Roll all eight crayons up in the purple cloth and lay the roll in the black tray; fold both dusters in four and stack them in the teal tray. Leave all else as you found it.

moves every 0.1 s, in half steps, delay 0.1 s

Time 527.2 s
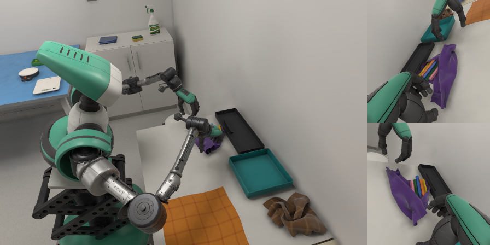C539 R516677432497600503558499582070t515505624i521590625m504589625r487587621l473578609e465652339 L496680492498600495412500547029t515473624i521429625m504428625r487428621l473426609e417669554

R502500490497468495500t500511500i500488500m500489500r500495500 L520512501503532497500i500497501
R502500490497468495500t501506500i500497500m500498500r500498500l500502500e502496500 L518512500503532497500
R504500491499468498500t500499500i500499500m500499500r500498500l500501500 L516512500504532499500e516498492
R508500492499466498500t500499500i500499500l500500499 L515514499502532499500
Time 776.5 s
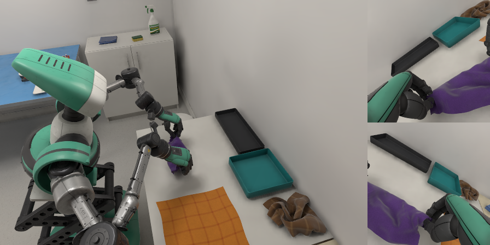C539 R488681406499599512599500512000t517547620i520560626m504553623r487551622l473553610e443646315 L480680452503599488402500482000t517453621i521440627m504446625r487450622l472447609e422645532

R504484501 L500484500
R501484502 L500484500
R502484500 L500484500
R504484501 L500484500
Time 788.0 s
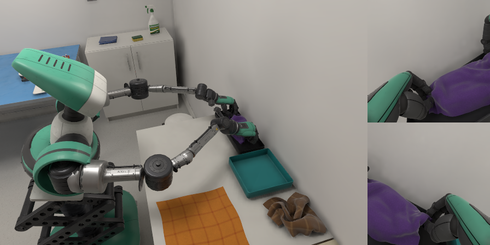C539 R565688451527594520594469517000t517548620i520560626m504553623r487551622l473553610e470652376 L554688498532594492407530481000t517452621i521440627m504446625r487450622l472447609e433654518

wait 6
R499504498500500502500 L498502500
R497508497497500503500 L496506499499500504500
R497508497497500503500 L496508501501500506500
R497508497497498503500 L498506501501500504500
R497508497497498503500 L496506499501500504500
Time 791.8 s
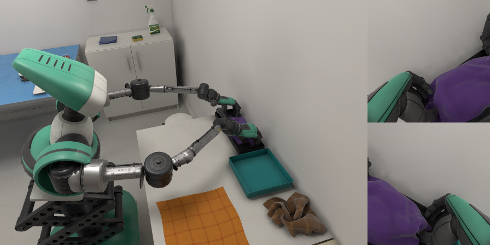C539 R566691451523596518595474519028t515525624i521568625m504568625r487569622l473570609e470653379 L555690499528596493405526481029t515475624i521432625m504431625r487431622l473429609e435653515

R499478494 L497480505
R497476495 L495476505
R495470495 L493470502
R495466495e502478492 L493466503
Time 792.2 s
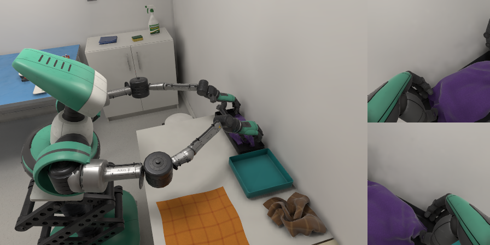C539 R566685449523596518595474519028t515525624i521568625m504568625r487569622l473570609e470651378 L554685500528596493405526481029t515475624i521432625m504431625r487431622l473429609e435651517

R493466494 L493466502
R493466494 L493466503
R495470495 L493470502
R497482497 L496482501
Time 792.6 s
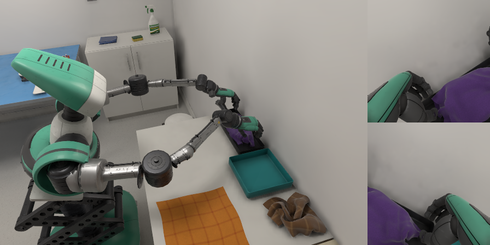C539 R565678448523596518595474519028t515525624i521568625m504568625r487569622l473570609e470647375 L553678501528596493405526481029t515475624i521432625m504431625r487431622l473429609e434649518

hold
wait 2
R500498500
R498494500t500498500i500502500m500502500r500502500l500503500 L498494501t500502500i500498500m500498500r500498500l500498500
R493482496 L491480504
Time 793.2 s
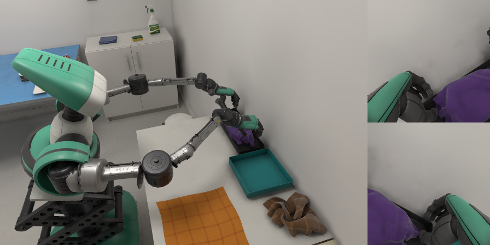C539 R565677448523596518595474519028t515525624i521568625m504568625r487569622l473570609e470646375 L553677501528596493405526481029t515475624i521432625m504431625r487431622l473429609e434648519

R488468491 L482466506
R480462487 L473462502
R477466484498498501500 L466464496500504500500
R472474481495484503500 L456472487501514504500
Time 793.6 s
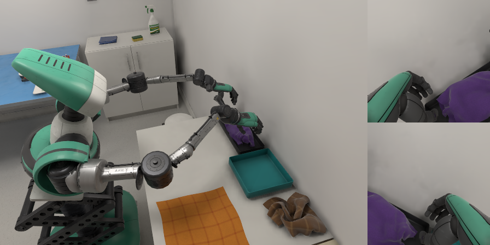C539 R563672447523596518595474519032t515523624i521570625m504570625r487571622l473573609e470644371 L550672501528596493405526481032t514477624i521430625m504429625r487429622l473427609e431646522

R468480480495472505500 L443480478503524507500e473490537
R462486477494466507500 L433486470502530509500
R458486476494464507500 L428488464502532509500
R457488475494464507500e492498457 L427488462504532509500
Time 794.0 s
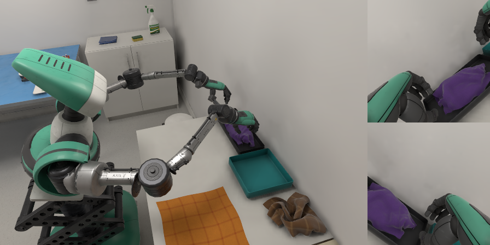C539 R555667442517597517591478536032t515523624i521570625m504570625r487571622l473573609e470644362 L537667497523597490403523496032t514477624i521430625m504429625r487429622l473427609e425645530

R459490474494464507500e491498461 L425488462504532509500
R459492474494464507500e493500468 L425490462502532509500
R458496476494464509500 L425494460502532509500
R460496478495464505500 L426496458504532507500
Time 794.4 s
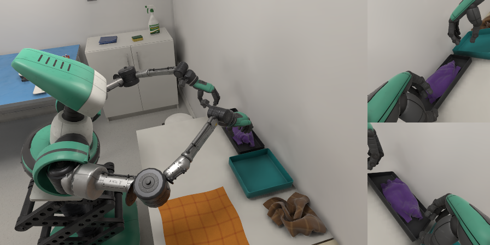C539 R546665436509598516579483559032t515523624i521570625m504570625r487571622l473573609e468644354 L521665488515598489403517519032t514477624i521430625m504429625r487429622l473427609e418645537

R461498481496466501500 L426498456505532505500
R462500479494468501500 L427498454505534503500e478498515
R462500479494468501500 L427500454505534503500e478496513
R463502481494468499500 L427502454505534503500e483498510
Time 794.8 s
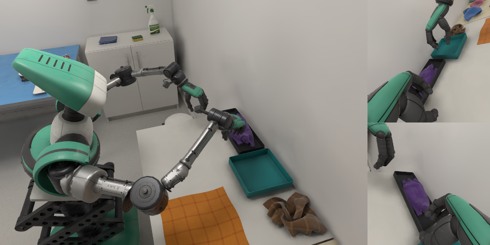C539 R538664432504599514564487576032t515523624i521570625m504570625r487571622l473573609e467645348 L507664480510599490409513539032t514477624i521430625m504429625r487429622l473427609e412645541

R463504481494468499500 L425504453505534503500
R463504481492466500500 L425504453505532503500
R464500479492468500500 L427500452505532503500
R463500481494468499500 L429502452506534501500
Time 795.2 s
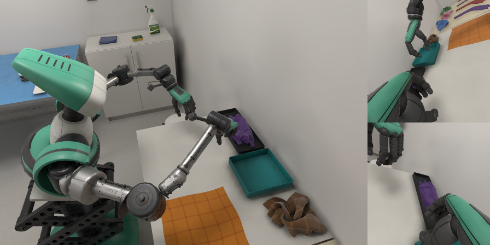C539 R530665428502599510543490590032t515523624i521570625m504570625r487571622l473573609e465647344 L490665470506600492421510561032t514477624i521430625m504429625r487429622l473427609e409646543

R467504484494468499500 L433504451506532501500
R474506490496474501500 L441506453505528503500e507494496
R479508493496478501500 L448508453503522503500
R481510495496480501500 L454508452501520502500
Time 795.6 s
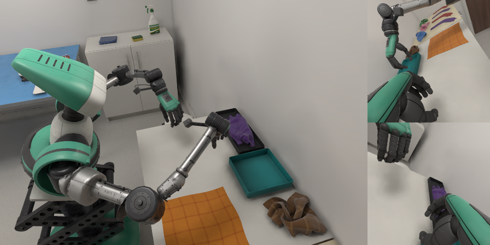C539 R522666424502600505518495598032t515523624i521570625m504570625r487571622l473573609e464648342 L474666459504600497440505580032t514477624i521430625m504429625r487429622l473427609e409645543

R482510498498482501500 L456508452501520502500
R484510500498482501500 L456510452501520502500
R484512498498482501500 L456510451501518502500
R484510498498480501500e501498502 L458510451501518502500
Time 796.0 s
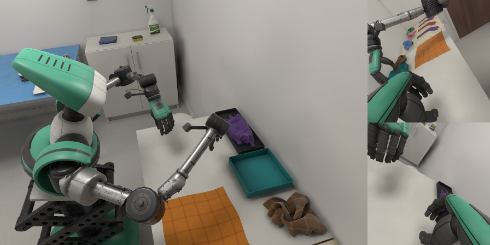C539 R519668423501600503506497600032t515523624i521570625m504570625r487571622l473573609e464649343 L465668450502600498451503587032t514477624i521430625m504429625r487429622l473427609e412646541

R484510498498480500500 L458510453502520500500
R484510500496482499500 L458510453502520500500
R484510500496482501500 L459510455501518502500e526496477
R490504500 L474506473
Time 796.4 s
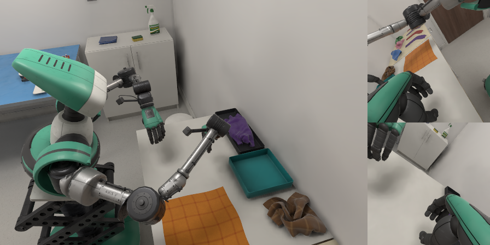C539 R515671423501600501489499599032t515523624i521570625m504570625r487571622l473573609e465649343 L455671438501600500466501594032t514477624i521430625m504429625r487429622l473427609e418647536

R496500499500496500500 L490500491500504500500
hold
hold
R500500500
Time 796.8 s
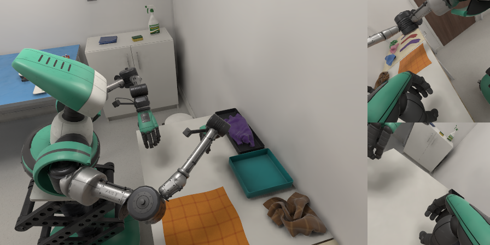C539 R514671423500600500484500599032t515523624i521570625m504570625r487571622l473573609e465649344 L451672435500600500470500595032t514477624i521430625m504429625r487429622l473427609e420646535

hold
R500500500
R500502500 L500500500
hold
hold
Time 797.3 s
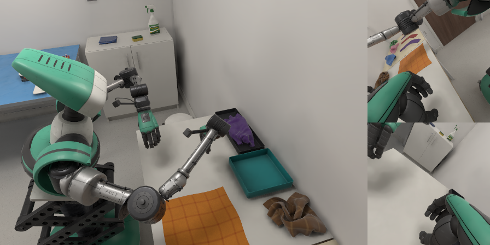C539 R514672423500600500484500599032t515523624i521570625m504570625r487571622l473573609e465650344 L452672435500600500470500595032t514477624i521430625m504429625r487429622l473427609e420646535

R500498500
hold
B500497500
B500490500
B501479500
B502467500
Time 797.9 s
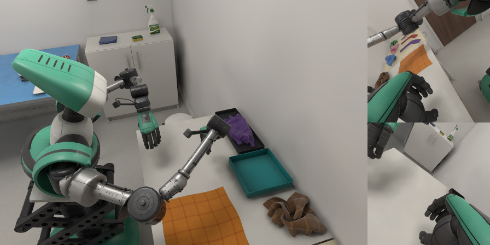C539 R514672420500600500484500599032t515523624i521570625m504570625r487571622l473573609e465650342 L452672432500600500470500595032t514477624i521430625m504429625r487429622l473427609e420646533

B502457500
B502449501
B503443501
B503438501
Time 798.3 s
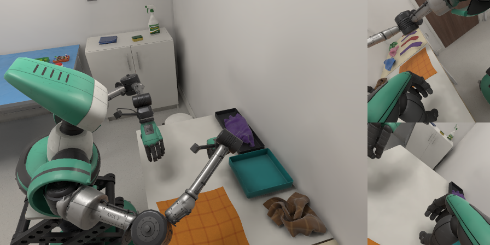C539 R520672401500600500484500599032t515523624i521570625m504570625r487571622l473573609e470650325 L458672413500600500470500595032t514477624i521430625m504429625r487429622l473427609e425646516

B503436500
B503435500
B503436500
B503440501
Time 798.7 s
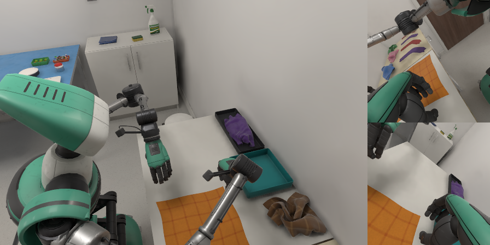C539 R528672374500600500484500599032t515523624i521570625m504570625r487571622l473573609e478650299 L466672386500600500470500595032t514477624i521430625m504429625r487429622l473427609e433646489

B502446501
B502453500
B502463500
B501473500
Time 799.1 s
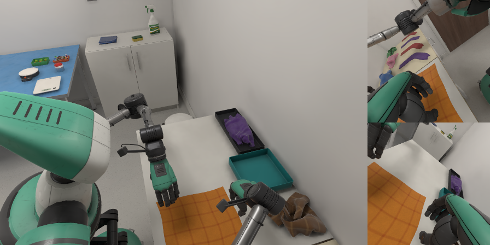C539 R534672352500600500484500599032t515523624i521570625m504570625r487571622l473573609e485650276 L472672364500600500470500595032t514477624i521430625m504429625r487429622l473427609e439646466

B501484500
hold
hold
hold
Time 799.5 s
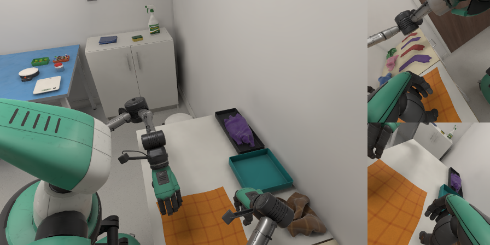C539 R536672347500600500484500599032t515523624i521570625m504570625r487571622l473573609e487650268 L474672359500600500470500595032t514477624i521430625m504429625r487429622l473427609e442646459

hold
hold
hold
hold
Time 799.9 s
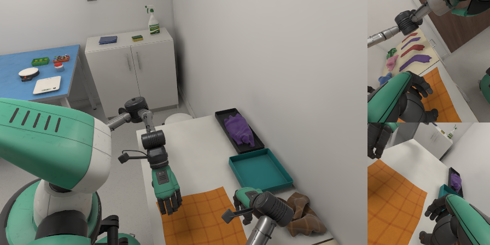C539 R536672347500600500484500599032t515523624i521570625m504570625r487571622l473573609e487650269 L474672359500600500470500595032t514477624i521430625m504429625r487429622l473427609e442646459

R497514512 L500514490
R497530520 L503530480500502500500
R496536524 L504536476
R496536524500498500500 L504534476
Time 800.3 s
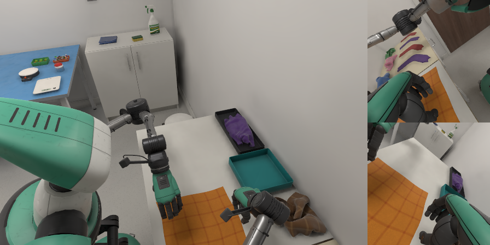C539 R535676350500600500483500599032t515523624i521570625m504570625r487571622l473573609e487651270 L474676356500600500471500596032t514477624i521430625m504429625r487429622l473427609e443648458

R496534524 L502534476
R496534524 L502534476498502500500
R496536524 L504536476
R496536524 L503534478500502500500
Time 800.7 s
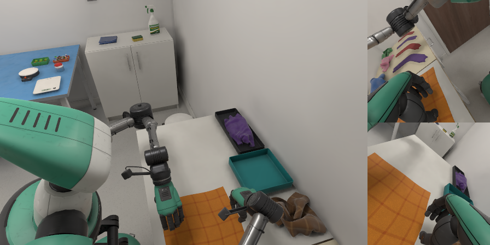C539 R535684356500600500483500598032t515523624i521570625m504570625r487571622l473573609e488654272 L475684351500600500472500596032t514477624i521430625m504429625r487429622l473427609e446651455

R498532518 L502530484
R497528512 L501528488
R496526509 L502528490
R496526507 L502526492e503506497
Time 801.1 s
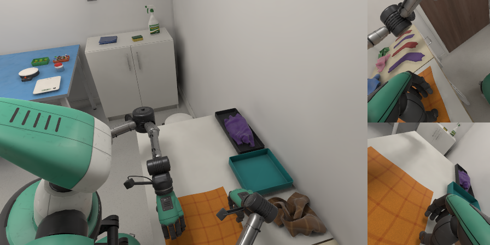C539 R534690359500600500483500598032t515523624i521570625m504570625r487571622l473573609e488658274 L476690348500600500472500596032t514477624i521430625m504429625r487429622l473427609e448655452

R499520504e500502500 L499520494
R500514502 L500512498
R500508500 L500510500
R498510500 L498510500
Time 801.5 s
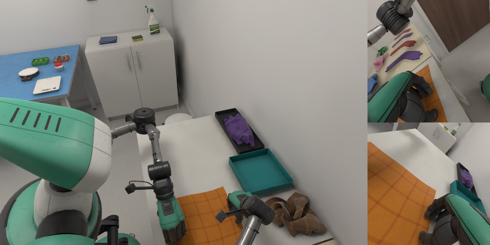C539 R534695360500600500483500598032t515523624i521570625m504570625r487571622l473573609e488659274 L476695347500600500472500596032t514477624i521430625m504429625r487429622l473427609e449656451

L498506500
R500502500
Lt501500500
hold
hold
Rt501500500 L500502500
R500504498 L500504500
Lt501500500
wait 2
Rt500504500i500498500m500499500r500495500l500495500 L500504498t501496500i500502500m500501500r500505500l500505500
Rt501515497i500493499m500496499r500494500l500494500 Lt502485497i500507498m500504499r500506500l500506500
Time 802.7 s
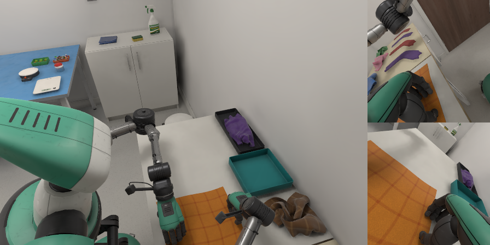C539 R534696360500600500483500598032t515523624i521570625m504570625r487571622l473573609e488659274 L476696347500600500472500596032t514477624i521430625m504429625r487429622l473427609e448657451

Rt502525493i499487497m500493498 Lt503475493i499513497m500507498
Rt502524492i499487496m500492498r500496500l500496500 Lt503476492i499513497m500507498r500503500l500503500
Rt501509497i500493498m500495499r500496500l500496500 Lt501489496i500507498r500503500l500503500
Rt500498502i500499501m500498501r500496500l500496500 Lt499500501i500502500m500502500r500504500l500504500
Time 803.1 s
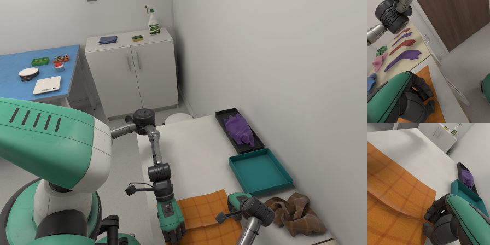C539 R534696360500600500483500598001t517545619i520559623m504563623r487565622l473567609e488660274 L476697347500600500472500596002t517456619i520441623m504436623r487435622l473433609e449657451

Rt499494503i500500501r500497500l500496500 Lt499504502i500501500m500501501r500504500l500504500
Rt499496502i500499501r500497500 Lt499503502i500502500r500503500
R498500501m500499500r500497500l500497500 Lt500499500i500503500m500502500r500503500l500503500
Rt500501500i500499500m500498500 Lt500495499i500504500m500503500
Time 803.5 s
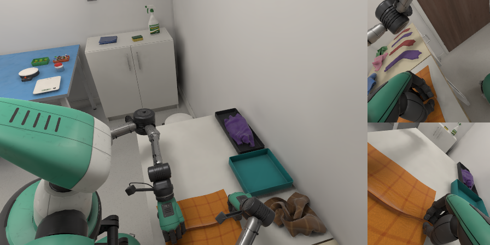C539 R534696360500600500483500598004t516541621i520559624m504561624r487560622l473562609e488659274 L476697347500600500472500596003t516458620i520442623m504438624r487439622l473438609e448657451

Rt501506498i500496499m500497500r500498500l500498500 L500502498t501489496i500507498m500504499r500502500l500502500
Rt501509497i500495498m500497499 Lt502487494i500509497m500505499r500502500l500502500
Rt502515494i500491497m500495499r500498500l500498500 Lt502484493i500510497m500505499r500502500l500502500
Rt502516493i500490497m500495499 Lr500502500l500502500
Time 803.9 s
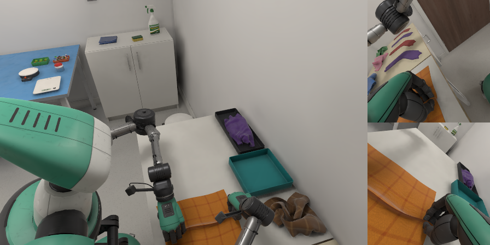C539 R534696360500600500483500598000t516543621i521557624m504558624r487558622l473560609e488659274 L476697346500600500472500596000t516457621i521443624m504442623r487442622l472440609e449657451

R500500502t502516493r500498500l499498500 Lt502484493i499511496m500503499r500502500l500502500
Rt502516493i499488496m501497499r500498500l499498500 L500502498t502484493i499512496m500504499r500502500l500502500
Rt502517493m501496499r500497500l500497500 Lt502483493r500502500l500502500
Rt502517492i499487495 Li499513496
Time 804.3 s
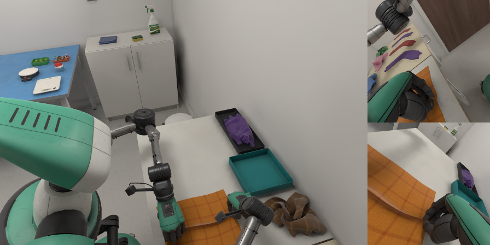C539 R534696360500600500483500598000t516545621i521557624m504555623r487555622l472557609e488659274 L476696346500600500472500596000t515455621i521443624m504444623r487445622l472443609e449657451

Rt502518492l500498500 Lt503483492i499514495m500505498r500502500l500502500
Ri499486495m500495498r500498500 Lt503482491r500502500
Rl500499500 Li499515494l500502500
Rt502518491l500499500
Ri499485495m500495498
Rt502519491l500499500
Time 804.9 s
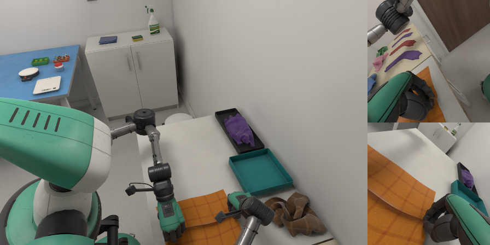C539 R534696360500600500483500598000t516545622i521556625m504554624r487552622l472554609e488659274 L476696346500600500472500596000t516455621i522443625m504445624r487447622l472446609e449657451

Ri499485494m500495498 Lm501505498
Rt502520490m500494498r500499500l500499500
Rl500499500 Lr500501500
R502496500i500485494 L500496500
R502490500l500499500 L498490500
R500484498t502521490r500499500 L498484500
R499480498 L498480501
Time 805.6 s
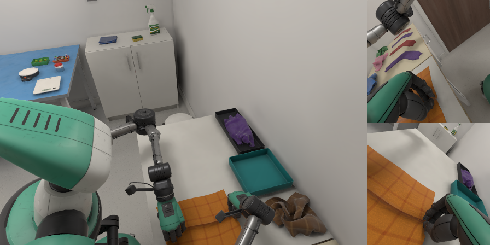C539 R534695360500600500483500598000t516545622i521556625m504553624r487551622l473553609e488659275 L476695346500600500472500596000t516455621i522443625m505445624r487448622l472446609e449656450

R498480500i498484494 L500482502
R500482500 L500482500
R500478500m501494498l500499500 L500478500
R500474500m501494497r500499500 L500474500
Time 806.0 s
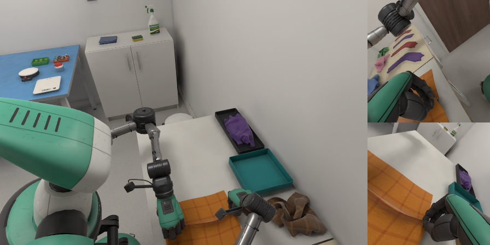C539 R534691360500600500483500598000t516545622i521556626m504552624r487550622l473552609e488658275 L476691346500600500472500596000t516455621i522443625m505445624r487448622l472446609e449655450

R500468500t502522489 L500468500
R500464500i499483493 L500464500
R500460500 L500460500
R498458500 L498458500
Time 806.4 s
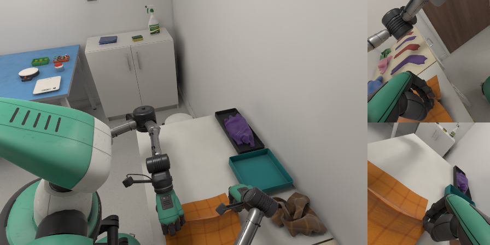C539 R534685360500600500483500598000t516545622i521556626m504552624r487549622l473551609e489655275 L476685346500600500472500596000t516455621i522443625m505445624r487448622l472446609e450652450

R500454500e505474505 L498456500e505474497
R500454500i498484493 L500456500
R500456500 L500456500
R500458500 L500458500
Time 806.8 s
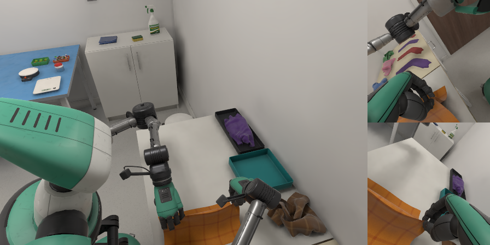C539 R534675360500600500483500598000t517545622i522556626m504552624r487549622l473551609e490650276 L476675346500600500472500596000t516455621i522443625m505445624r487448622l472446609e451647449

R498462500 L500462500
R498466501 L500466500
R500472500 L500472500
R500476500 L500478500
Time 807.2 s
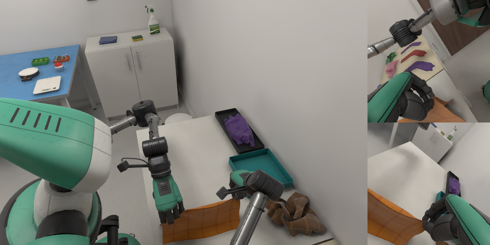C539 R534667360500600500483500598000t517545622i522556626m504552624r487549622l473551609e490647278 L476667346500600500472500596000t516455621i522443625m505445624r487448622l472446609e452643448

R500484500 L500484500
R500490500 L498490500
hold
L500498500
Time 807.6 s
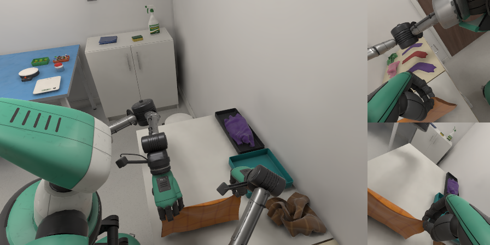C539 R534663360500600500483500598000t517545622i522556626m504552624r487549622l473551609e491645279 L476663346500600500472500596000t516455621i522443625m505445624r487448622l472446609e452642447

hold
hold
hold
hold
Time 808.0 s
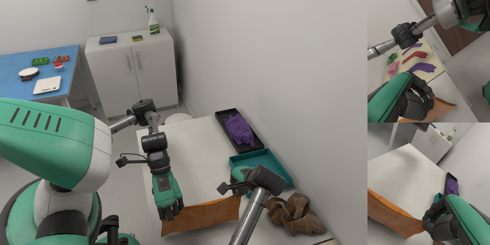C539 R534663360500600500483500598000t517545622i522556626m504552624r487549622l473551609e491645279 L476663346500600500472500596000t516455621i522443625m505445624r487448622l472446609e452642447

hold
hold
hold
hold
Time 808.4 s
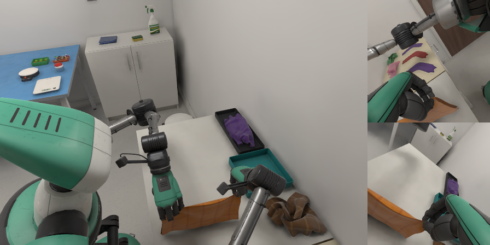C539 R534663360500600500483500598000t517545622i522556626m504552624r487549622l473551609e491645279 L476663346500600500472500596000t516455621i522443625m505445624r487448622l472446609e452642447

hold
hold
hold
hold
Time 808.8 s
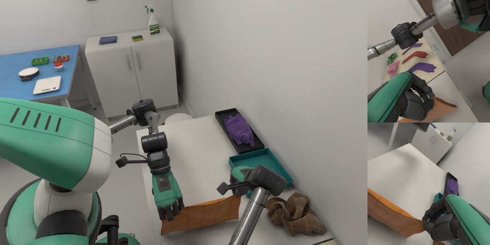C539 R534663360500600500483500598000t517545622i522556626m504552624r487549622l473551609e491645279 L476663346500600500472500596000t516455621i522443625m505445624r487448622l472446609e452642447

hold
hold
hold
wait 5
R499500506496500499500 L498502508496500499500
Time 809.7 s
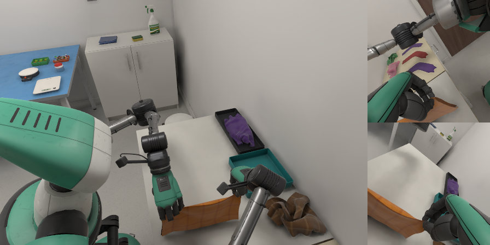C539 R534663360500600500483500598000t517545622i522556626m504552624r487549622l473551609e491645279 L476663346500600500472500596000t516455621i522443625m505445624r487448622l472446609e452642447

R497502514492500498500 L494504515493500496500
R494508525490500500500 L492510525491500496500
R492514531490500498500 L492514531490500498500
R492520535490500498500 L491520537492500498500e459520542
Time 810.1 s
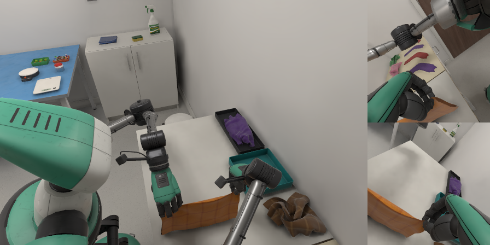C539 R533664363500600495483505598000t517545622i522556626m504552624r487549622l473551609e491644282 L475664349502600496472505596000t516455621i522443625m505445624r487448622l472446609e449645452

R489524538492500498500 L491524539492500498500e452520544
R488528542492500498500 L488528542492500498500
R489532547490500498500 L487530544492500498500
R489532547490500498500e503496540 L489534547492500498500
